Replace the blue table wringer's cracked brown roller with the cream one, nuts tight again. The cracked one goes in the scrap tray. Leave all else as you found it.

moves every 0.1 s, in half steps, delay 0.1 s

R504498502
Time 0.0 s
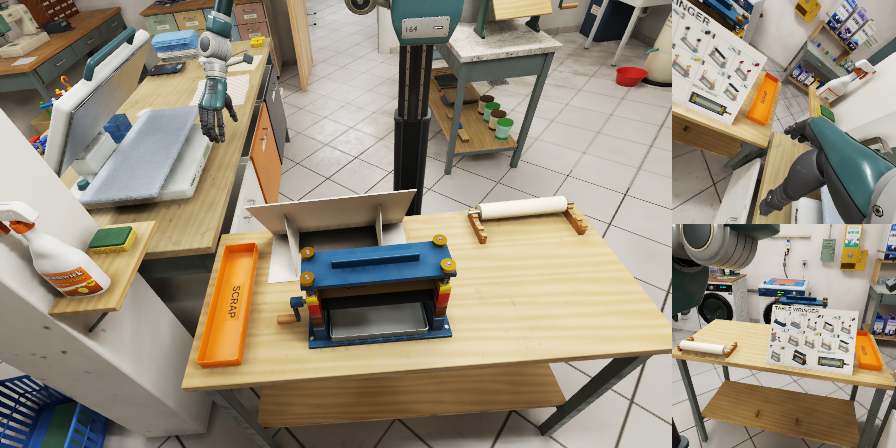C544 R408625489500600500482500402096t515488623i521606624m504606625r487607622l472604602e447513549

R504490502
R504476502
R503472501
hold
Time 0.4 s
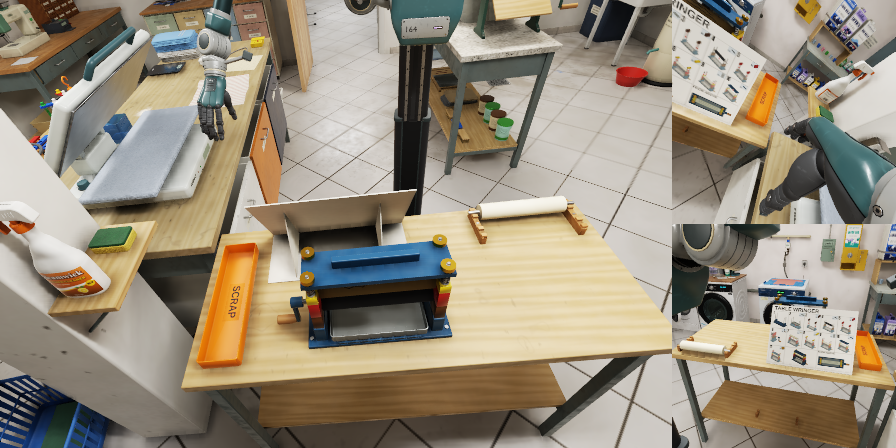C544 R408623489500600500482500402096t515488623i521606624m504606625r487607622l472604602e448512548

hold
R502500503
hold
B501501501
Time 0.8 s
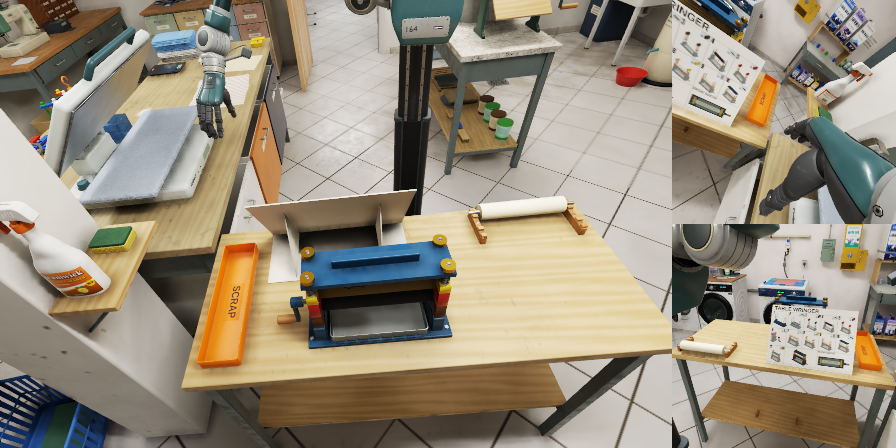C544 R408621488500600500482500402096t515488623i521606624m504606625r487607622l472604602e449510548

B507505504
B518514511
B531523518
B542531524
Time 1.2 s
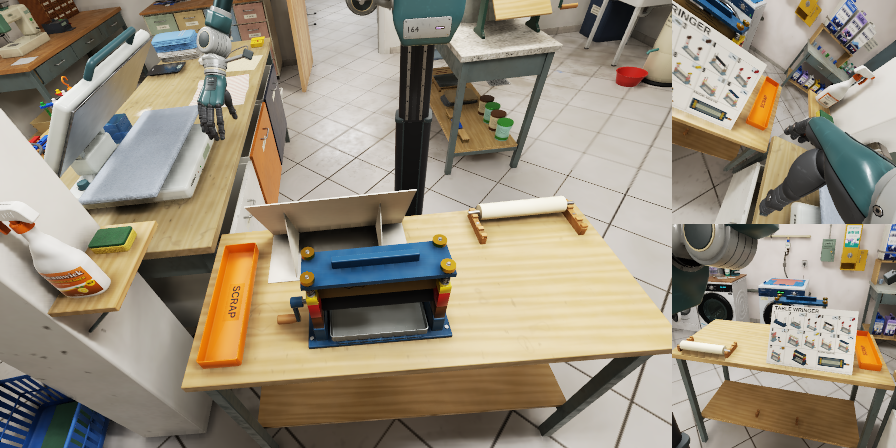C544 R411621483500600499484499401096t515488623i521606624m504606625r487607622l472604602e451510544

B548536528
B549538529
B545535527
B538529523
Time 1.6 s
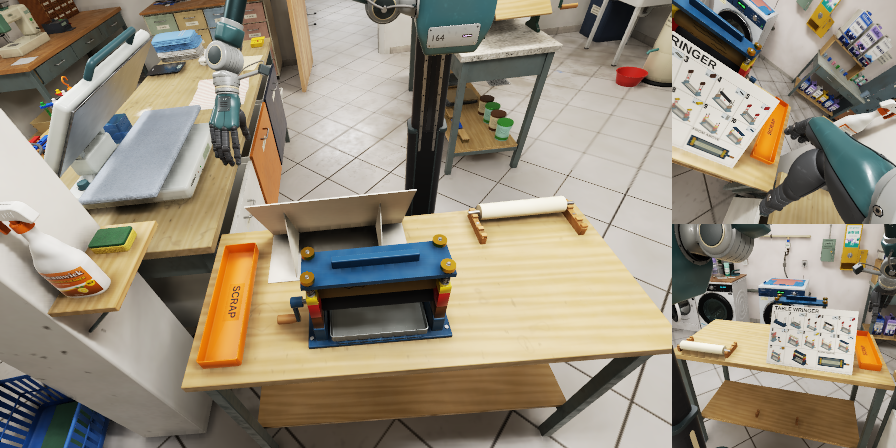C544 R427621452500600500490500400096t515488623i521606624m504606625r487607622l472604602e463510515

B529522517
B517513510
hold
hold
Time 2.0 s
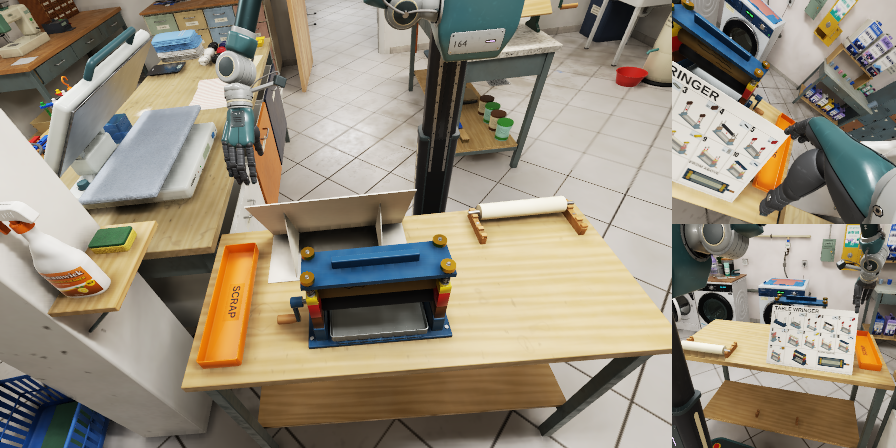C544 R440621430500600500496500400096t515488623i521606624m504606625r487607622l472604602e472510496

hold
hold
hold
hold
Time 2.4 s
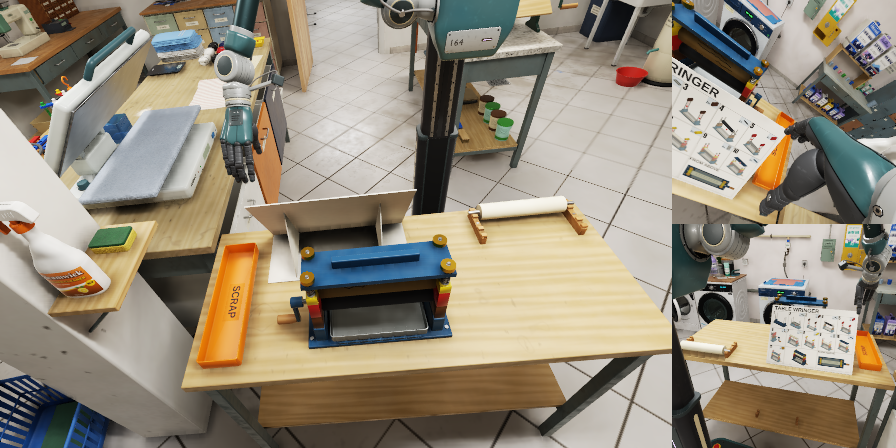C544 R438621433500600499495499400096t515488623i521606624m504606625r487607622l472604602e472510496

hold
hold
hold
hold
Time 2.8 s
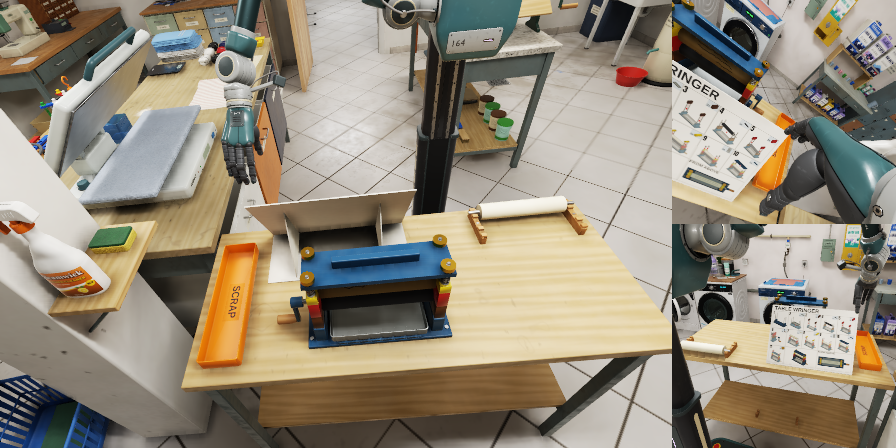C544 R439621431500600500496500400096t515488623i521606624m504606625r487607622l472604602e472510496

E501500
E514502
E534506
E549509
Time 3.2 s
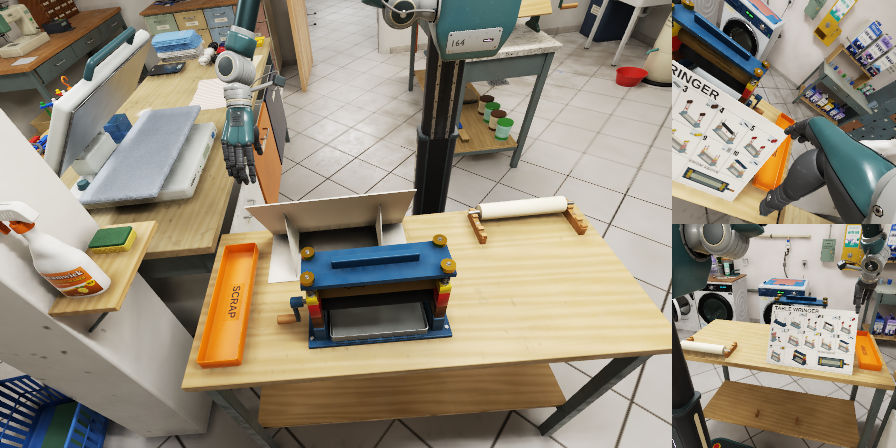C544 R439621431500600500496500400096t515488623i521606624m504606625r487607622l472604602e472510496

E547509
hold
hold
hold
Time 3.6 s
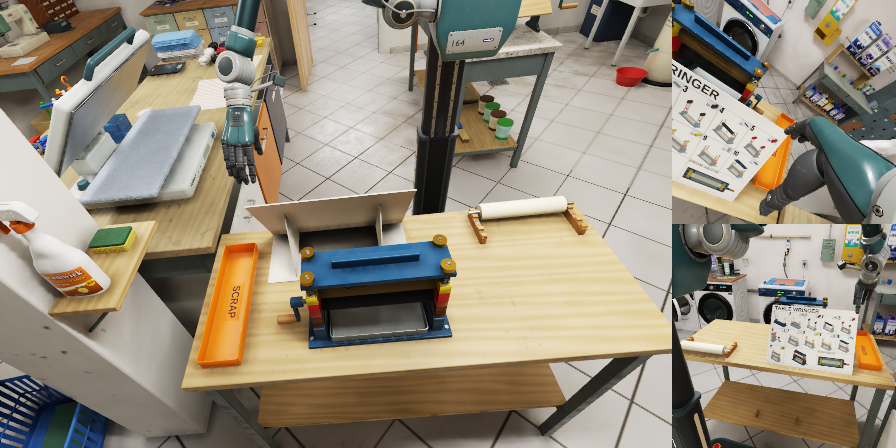C544 R439621431500600500496500400096t515488623i521606624m504606625r487607622l472604602e472510496

hold
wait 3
Rt505503501i500503499
Rt534524502i501513494m500508499r500503499
Rt556554489i503522488m500522494r499512496l498504497
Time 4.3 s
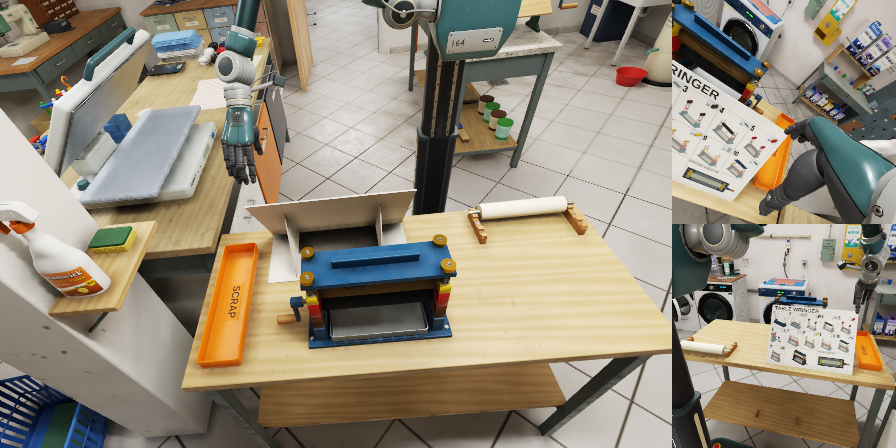C544 R439621431500600500496500400096t516489623i521606624m504606625r487607622l472604602e472510496

Rt551579468i505531477m500535486r497524488l494507495
Rt513586454i504524480m500534481r496527484l491513489
Rt484563463m501519487r497518487l491515486
Ri501506494m501509491r498510492l494511490
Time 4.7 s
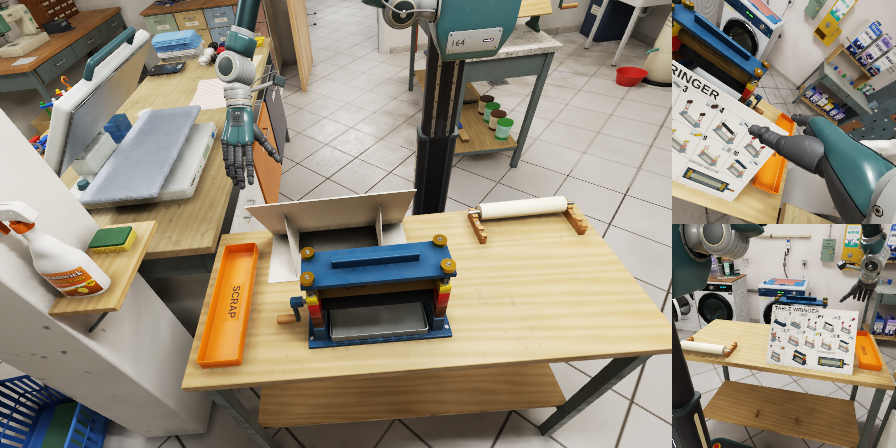C544 R439621431500600500496500400054t580571593i525636605m504643612r485631610l467610599e472510496

Rt488509497i499500500m500502497r499504496
Rt496495505i494479516m499479514r500493505
Rt494480512i491445527m499431519r502457518l502479513
Rt484467511i493422520m501403486r505414500l510438511
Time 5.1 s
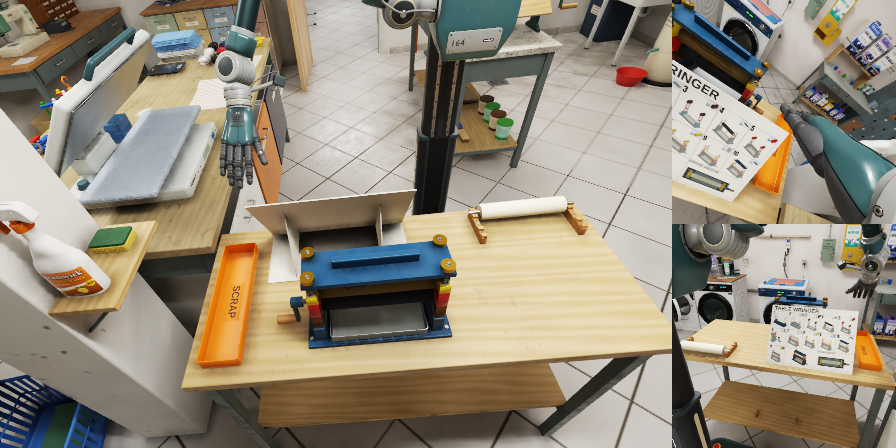C544 R439621431500600500496500400028t559601577i525639603m504649605r483640603l461620589e472510496

Rt469460501i498434505m502424457r506417462l515424481
Rt465457494m502467458r505452447l511448459
Rt469458495i500485497m501493481r502488465l508483463
Rt472460492l503498484
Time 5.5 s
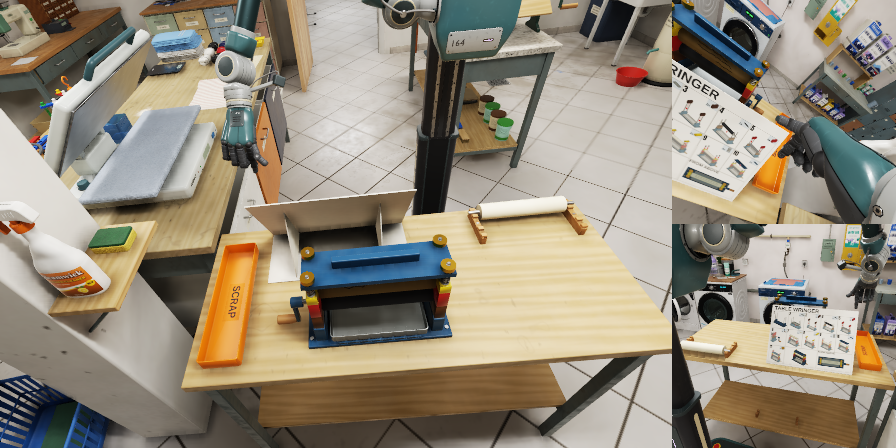C544 R439621431500600500495500400000t554588589i516560627m505546588r489544588l472544587e472510496

Rt472459490i499493498m500499495r500499497l501500495
Rt473458490m500499498
R504498501497504497500t486456483m500500497
R507496496494510491500t492471495i498498499
